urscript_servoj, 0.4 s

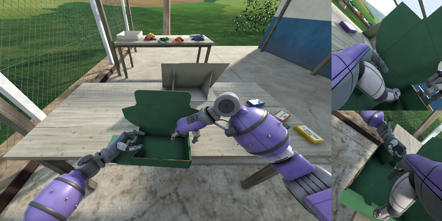R joints 63 37 -35 113 78 -84 -37, 430 -76 884, 1 4 -100, 4 100 4, 48, tips 16 4 124, 15 90 125, 6 44 73, -10 40 65. L joints 23 34 -15 94 138 -40 -25, 452 112 849, 1 -100 -3, -99 -1 -11, 28, tips 22 -19 124, 17 -80 126, 6 -43 72, -10 -41 65. Torso joints 406. Base. Head 0 43. Camera 177 -1 1291, 73 0 -68, 0 -100 0
servoj([1.1011, 0.6433, -0.6147, 1.9705, 1.3666, -1.4641, -0.6391]) # right
rq_move(126) # right
set_thumb([0.016, 0.004, 0.124]) # right
set_index([0.015, 0.090, 0.125]) # right
set_middle([0.006, 0.044, 0.073]) # right
set_ring([-0.010, 0.040, 0.065]) # right
servoj([0.3988, 0.5989, -0.2560, 1.6385, 2.4052, -0.6973, -0.4323]) # left
rq_move(180) # left
set_thumb([0.022, -0.019, 0.124]) # left
set_index([0.017, -0.080, 0.126]) # left
set_middle([0.006, -0.043, 0.072]) # left
set_ring([-0.010, -0.041, 0.065]) # left
set_torso([0.406])
set_base([0.000, 0.000, 0.0000])
set_head([-0.0012, 0.7505])

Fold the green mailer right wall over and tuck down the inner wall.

servoj([1.1385, 0.5050, -0.7327, 1.8466, 1.2307, -1.4289, -0.6303]) # right
rq_move(123) # right
set_thumb([0.016, 0.003, 0.124]) # right
set_index([0.015, 0.091, 0.125]) # right
set_middle([0.006, 0.044, 0.074]) # right
set_ring([-0.010, 0.040, 0.066]) # right
servoj([0.4007, 0.5971, -0.2589, 1.6241, 2.4037, -0.7056, -0.4351]) # left
rq_move(161) # left
set_thumb([0.015, -0.012, 0.124]) # left
set_index([0.015, -0.081, 0.126]) # left
set_middle([0.006, -0.044, 0.072]) # left
